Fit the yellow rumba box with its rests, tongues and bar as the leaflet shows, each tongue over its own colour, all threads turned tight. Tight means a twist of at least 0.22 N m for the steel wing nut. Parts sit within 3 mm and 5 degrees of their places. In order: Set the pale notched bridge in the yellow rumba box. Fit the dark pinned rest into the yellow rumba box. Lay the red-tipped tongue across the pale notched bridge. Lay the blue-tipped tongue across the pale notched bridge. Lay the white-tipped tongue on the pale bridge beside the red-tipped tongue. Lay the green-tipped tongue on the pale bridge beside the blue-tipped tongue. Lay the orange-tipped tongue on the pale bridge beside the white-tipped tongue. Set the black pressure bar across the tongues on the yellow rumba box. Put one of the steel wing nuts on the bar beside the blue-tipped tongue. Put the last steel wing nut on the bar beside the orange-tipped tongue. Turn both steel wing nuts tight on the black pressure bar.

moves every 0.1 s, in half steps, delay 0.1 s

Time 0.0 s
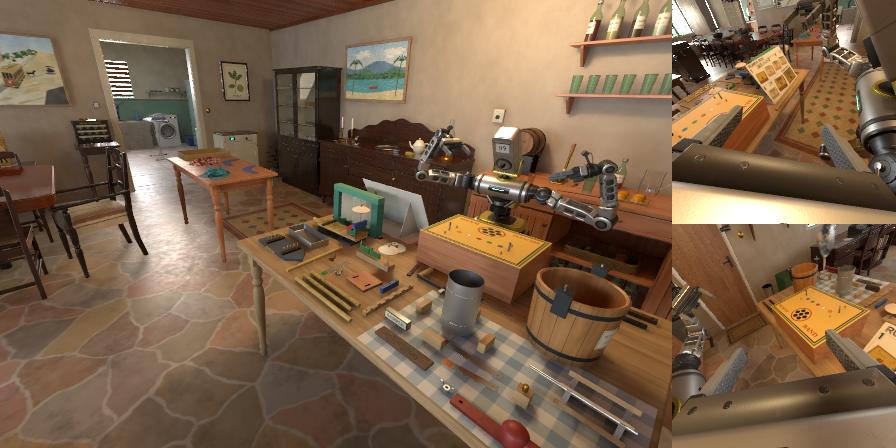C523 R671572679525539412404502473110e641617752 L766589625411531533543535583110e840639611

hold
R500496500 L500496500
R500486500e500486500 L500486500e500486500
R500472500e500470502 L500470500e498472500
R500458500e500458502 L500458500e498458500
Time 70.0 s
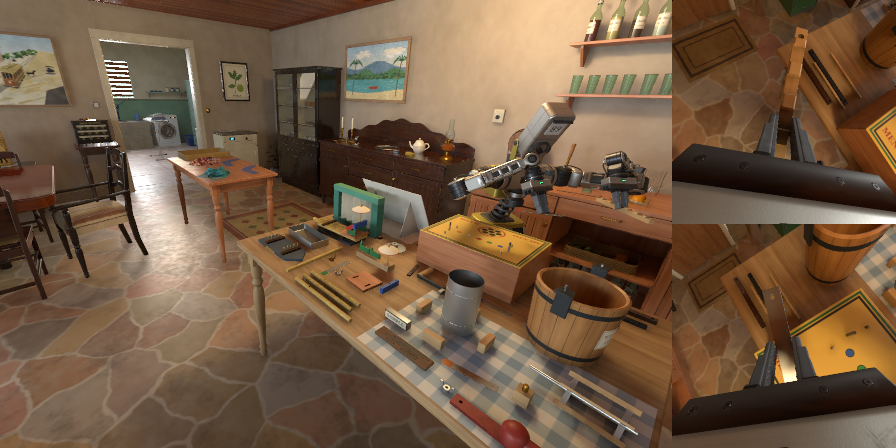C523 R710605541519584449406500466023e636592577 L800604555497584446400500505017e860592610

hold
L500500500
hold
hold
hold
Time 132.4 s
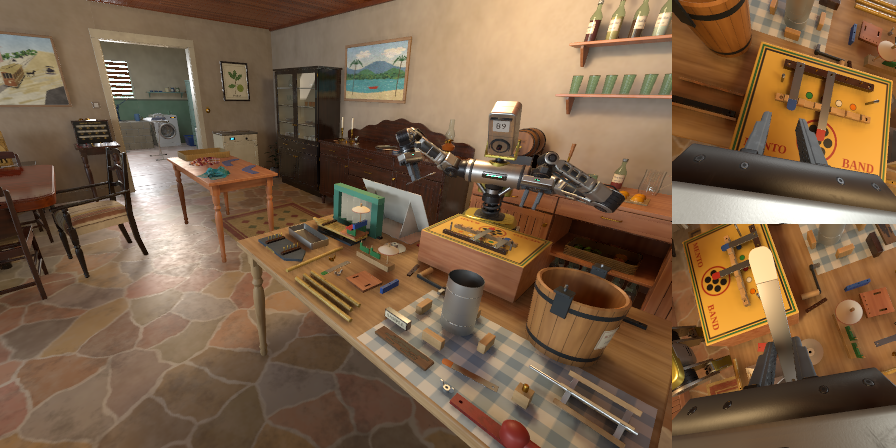C523 R597591604530586460420500440023e606552693 L699604552461584462431500572035e780594553

R546502471508464509500
R544502472508464509500
R544500474508464509500
R544500472508464509500e506500444
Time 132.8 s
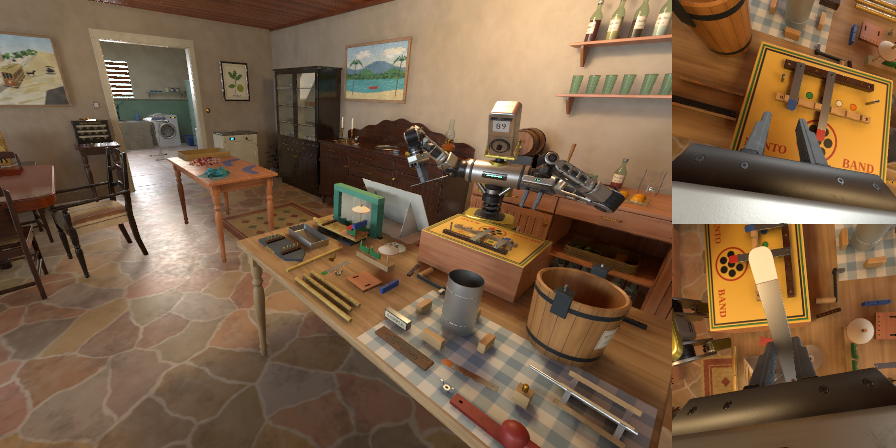C523 R607592598533591474439500421023e609548681 L699605552461584462431500572035e780594553

R544502472506464509500e503508447
R542502472506464509500e505508448
R540500474504466509500e505510448
R538500475504468509500e495530448
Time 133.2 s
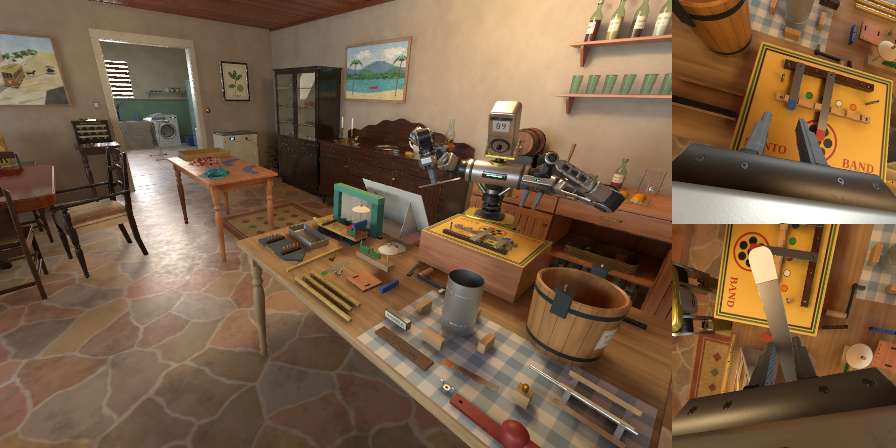C523 R616592592532594487463500407023e609550670 L699604552461584462431500572035e780594553

R533502478503472508500e481556451
R523502484501480504500e475570454
R513500492500490502500e477578462
Re486552476
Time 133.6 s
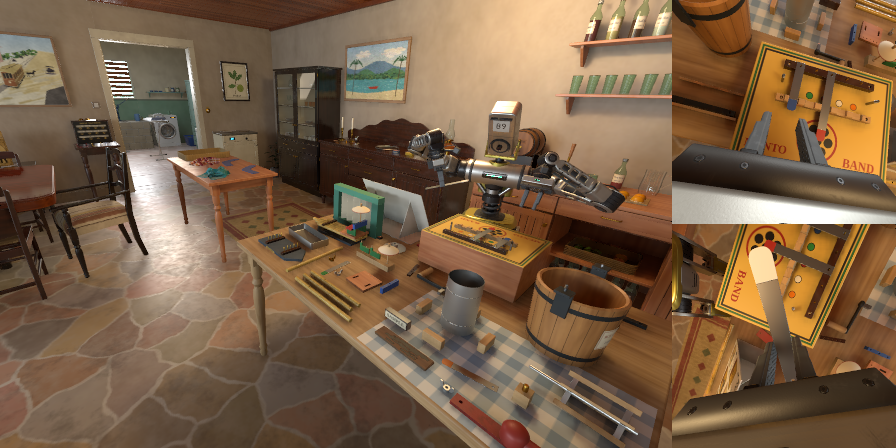C523 R621592588529595494477500403023e605564660 L699605552461584462431500572035e780595553

R500498500498500500500
hold
hold
hold
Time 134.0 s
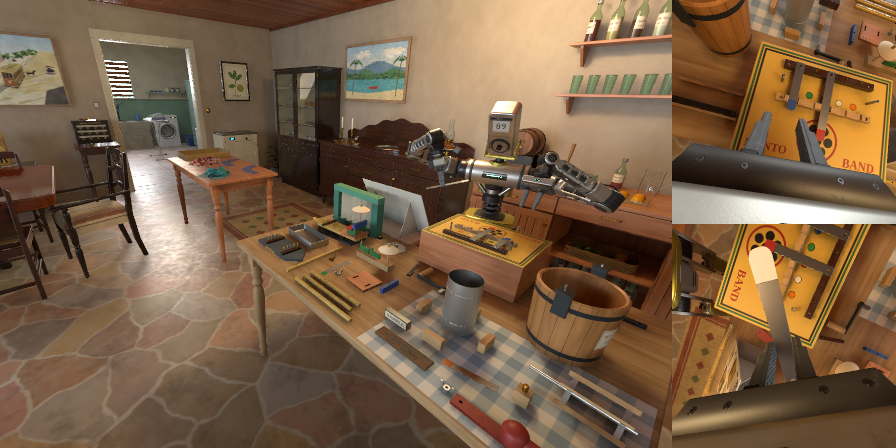C523 R621592588529595493477500403023e604567659 L699605552461584462431500572035e780594553

hold
R500496502
R499492504500502500500
R496486509500504498500
R495480515500506498500e499482518
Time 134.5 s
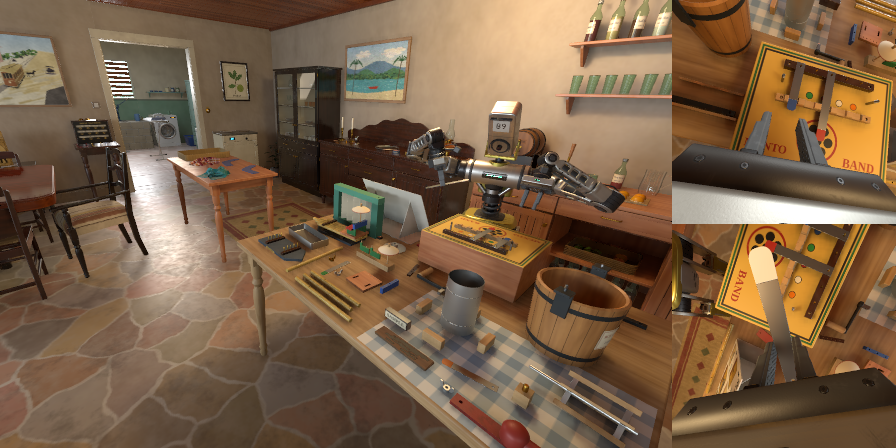C523 R621591589529595493476500403023e604566660 L699605552461584462431500572035e780594553

R492474522499510496500e501472528
R490470526499512496500e502470536
R489466530499516496500e502470542
R486464537499518494500e501468551
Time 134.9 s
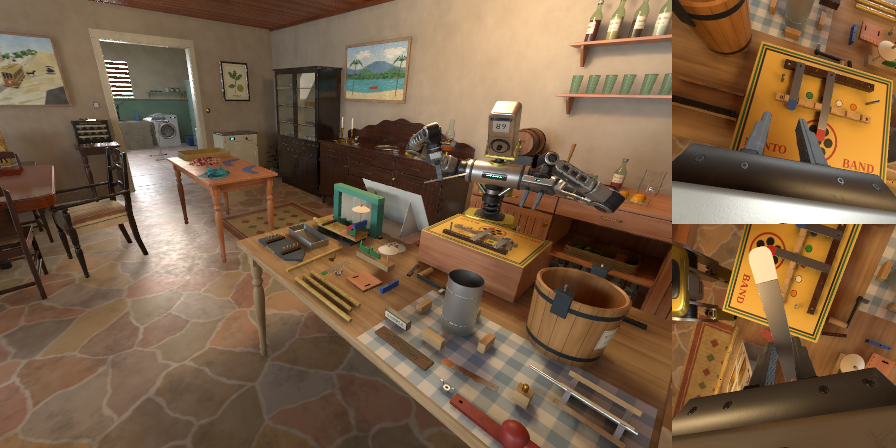C523 R619584595531595489467500406023e604560668 L699605552461584462431500572035e780594553

R485464543499520494500e504468558
R484466548497522494500e505468564
R485468550497524494500e508472570
R483472554497526494500e509476572
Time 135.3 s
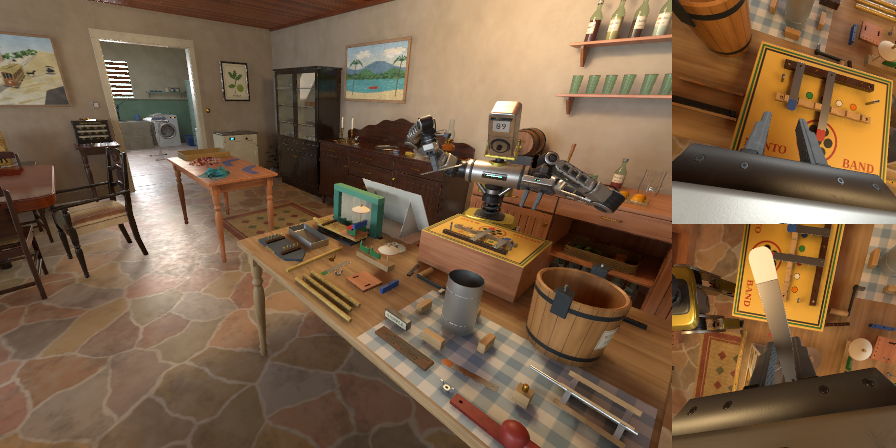C523 R616577605532593482452500412023e605553681 L699605552461584462431500572035e780594553

R484474558497526494500e512480575
R486478559497526494500e514484577
R488484557497528494500e517490574
R490488555497526494500e519494572
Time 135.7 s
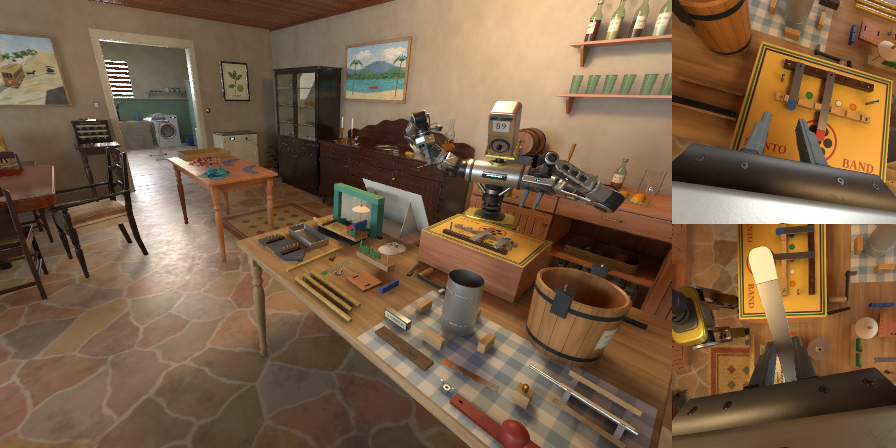C523 R613573617532591473435500424023e608550698 L699605552461584462431500572035e780595553

R492492554497524494500e519498570
R495496552495524497500e518504568
R498502547495522497500e520508566
R502504544495520497500e519510560
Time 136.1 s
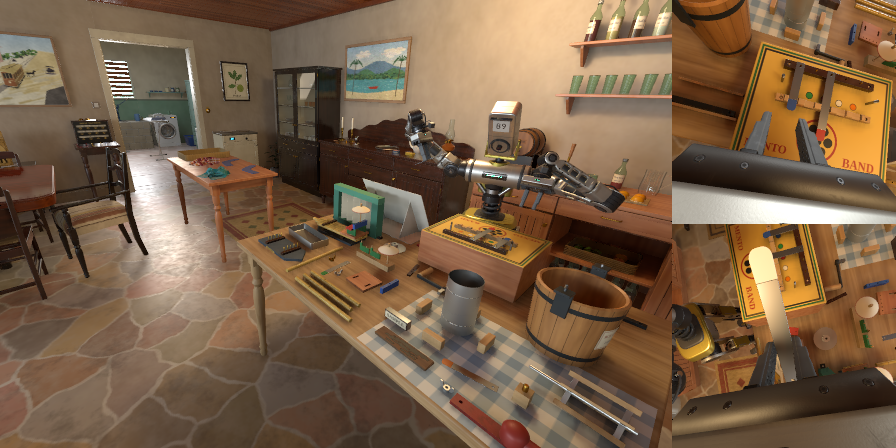C523 R611572629529589464422500437023e613550713 L699605552461584462431500572035e780594553

R503506540497518496500e518514554
R506508535497516496500e519514547
R508510531497514496500e518514543
R509510527496514499500e518516542
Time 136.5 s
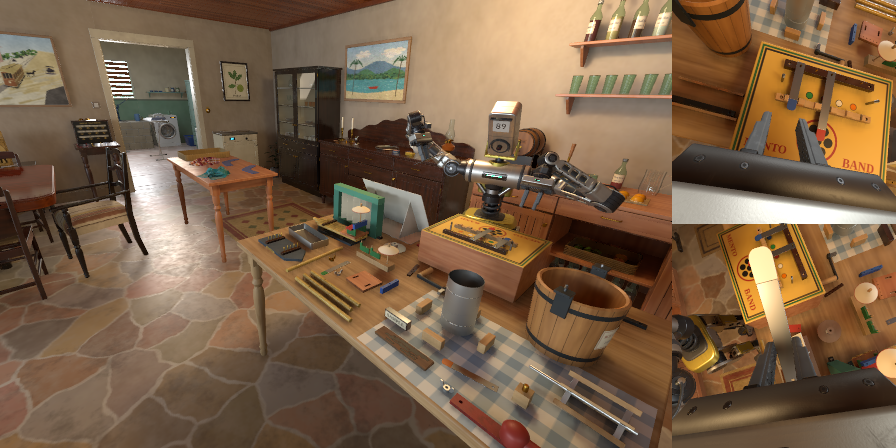C523 R613574637526587458415500447023e616554724 L699605552461584462431500572035e780594553

R511510525496512499500e517516536
R512510520498508498500e516514532
R513510516498506498500e513512526
R512510512498506498500e510512523
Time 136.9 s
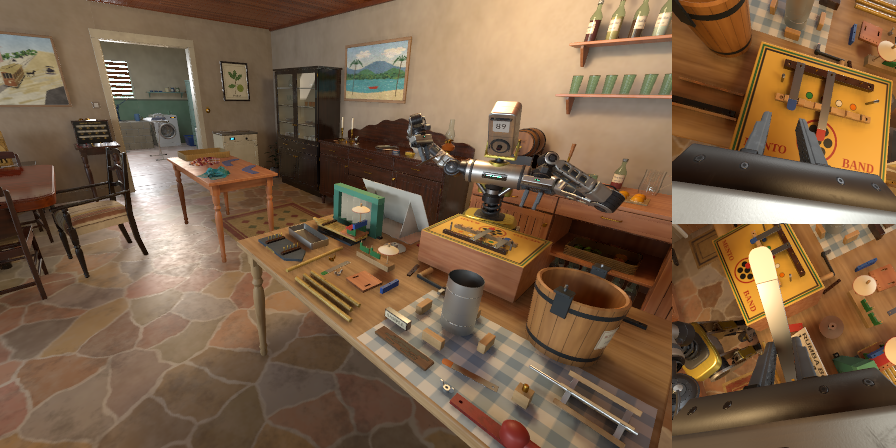C523 R615576641524585454411500454023e620557731 L699604552461584462431500572035e780594553

R512508510498506498500e510510521
R512506508498504498500e509508517
R509506506498502498500e508506513
R505504503
